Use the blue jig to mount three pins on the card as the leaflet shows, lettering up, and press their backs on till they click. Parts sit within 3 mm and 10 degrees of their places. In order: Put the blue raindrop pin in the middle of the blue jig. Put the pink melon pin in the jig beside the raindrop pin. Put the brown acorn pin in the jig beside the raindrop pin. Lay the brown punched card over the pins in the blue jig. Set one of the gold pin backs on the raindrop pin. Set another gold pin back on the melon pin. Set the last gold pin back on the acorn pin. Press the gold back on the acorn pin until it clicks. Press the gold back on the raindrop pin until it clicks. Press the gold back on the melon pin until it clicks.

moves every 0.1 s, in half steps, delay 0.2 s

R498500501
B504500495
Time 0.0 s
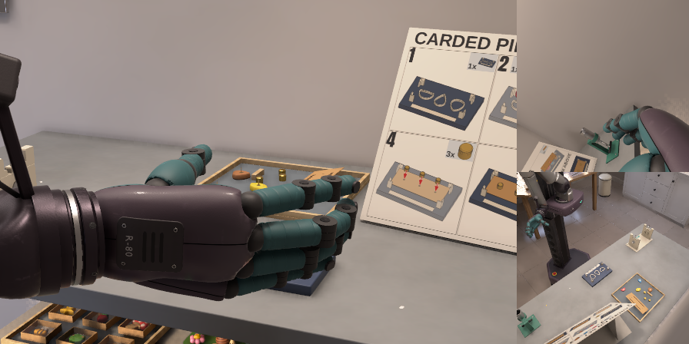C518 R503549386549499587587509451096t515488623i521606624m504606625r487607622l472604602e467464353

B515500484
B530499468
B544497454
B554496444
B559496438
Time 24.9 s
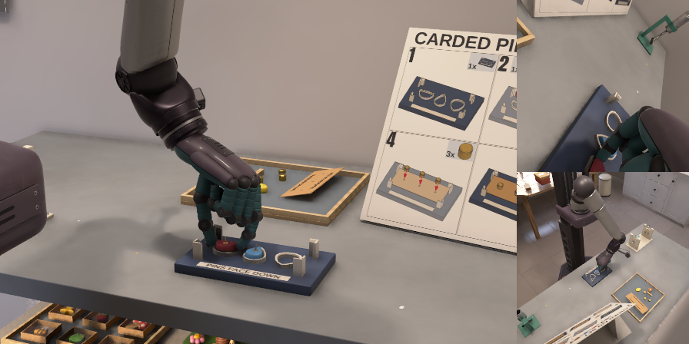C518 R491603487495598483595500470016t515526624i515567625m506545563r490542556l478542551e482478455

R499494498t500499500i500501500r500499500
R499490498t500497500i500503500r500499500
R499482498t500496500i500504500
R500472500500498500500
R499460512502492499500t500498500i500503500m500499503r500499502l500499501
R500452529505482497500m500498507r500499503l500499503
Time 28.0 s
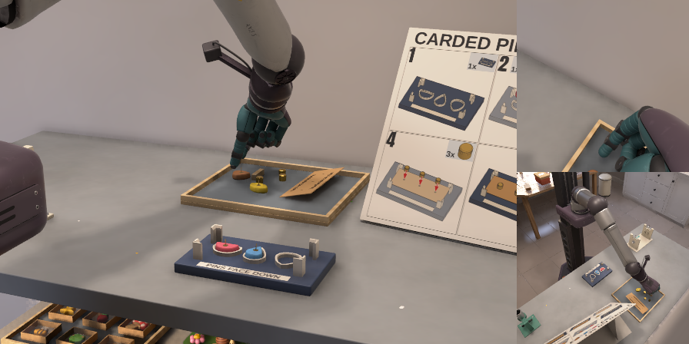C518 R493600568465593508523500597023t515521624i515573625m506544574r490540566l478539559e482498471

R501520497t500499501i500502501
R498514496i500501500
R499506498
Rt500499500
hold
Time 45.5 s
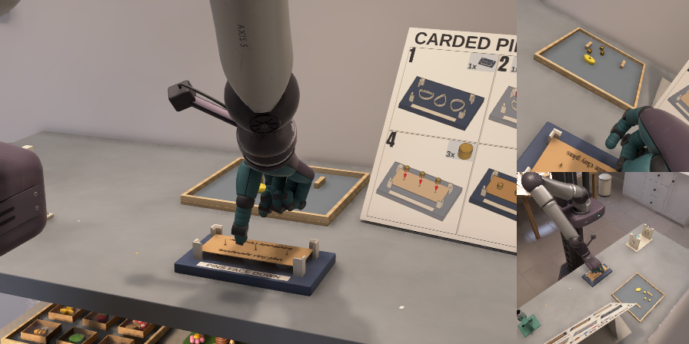C518 R500596483481598511537497593036t515509617i516578610m506543574r490540566l478539559e495481393

R511488625516458473500t501509498i501495500
R512498631522456472500t501508500i500498500
R512506631525456473500t500499499i501498499
R514508630524456476500t500498500i500497500
R512512631517454475500t500501500i500498500
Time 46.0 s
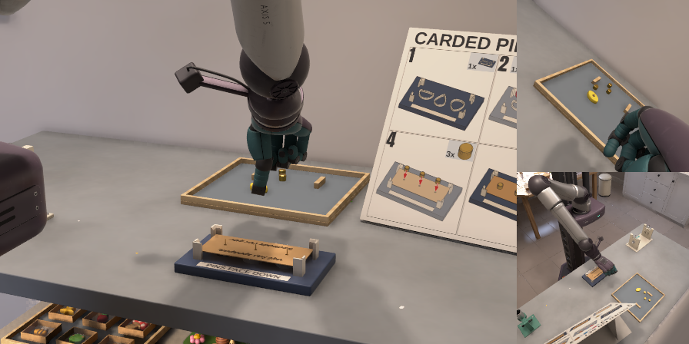C518 R503590505494599515511485598015t517525607i517567608m506543574r490540566l478539559e499484405

R512514631509454476500
R510516632499454474500t500505500
R511518629491456471500t500502499i500497499
R509518630487460466500t500505497i501493497m500500498r500500498l501501498
R511520629486462465500t500501499i500498499m500501500r499500500l501500500
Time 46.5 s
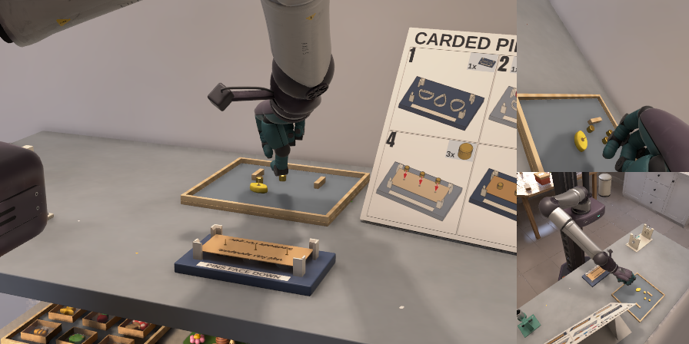C518 R507593535505597525472477593012t517527607i517565608m506543574r490540566l478539559e506502423

R508524628490462465500t501500501i500502501m500500501r500500501
R509530621496464467500t500499502
R508534593500470476500m500500501
R507534563501480484500
R504524529503490492500
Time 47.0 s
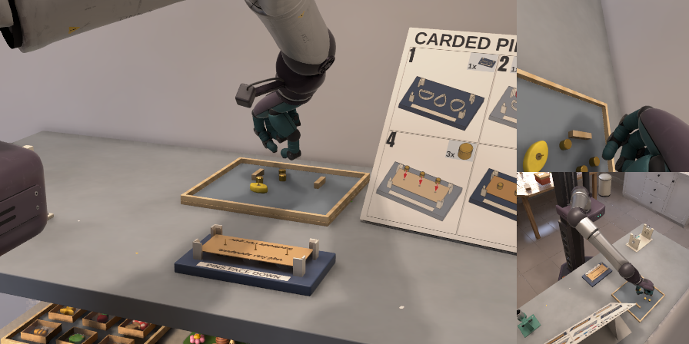C518 R511599564522595520442496581009t518529606i518564608m506543574r490540566l479539559e498512455

R501510511
hold
hold
hold
hold
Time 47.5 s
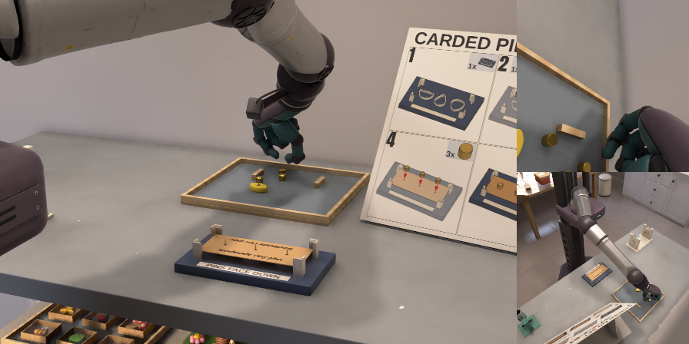C518 R512604572527593523434500575009t517530607i518564608m506543574r490540566l479539559e494520464

hold
R498498496
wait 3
R499510498
R499520498
R498528496
R499526498
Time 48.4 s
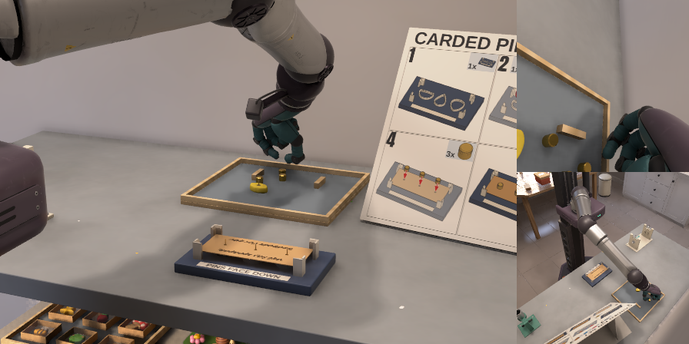C518 R512604572527593523434500575009t517530607i518564608m506543574r490540566l479539559e494520463

R499520498
R499514498
hold
R499502498
hold
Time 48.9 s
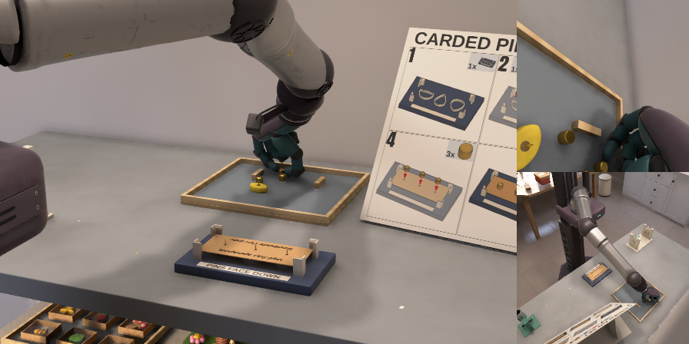C518 R512610572527593523434500575009t517530607i518564608m506543574r490540566l479539559e494524464

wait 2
Rt500505499i500495500
hold
Rt500505500i500495500
Ri500495500
Ri500495500
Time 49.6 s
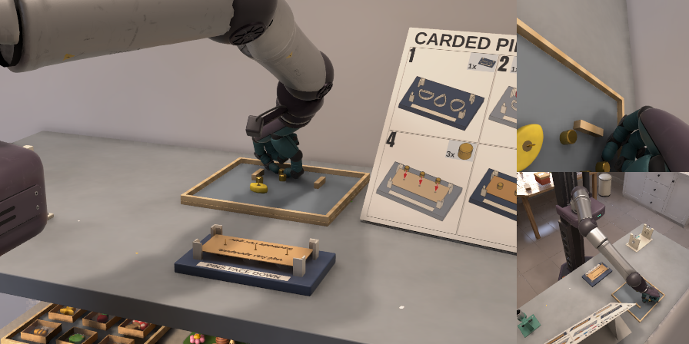C518 R512610572527593523434500575005t517533606i518561608m506543574r490540566l479539559e494525464

Rt500497499i500499499
Rt501500498i501498498m500500499r500500499l500500499
Rt501504497i501495497m500500497r500500497l500500497
Rt501504498i501496498
Rt500502499i500497499m500500497r500500497
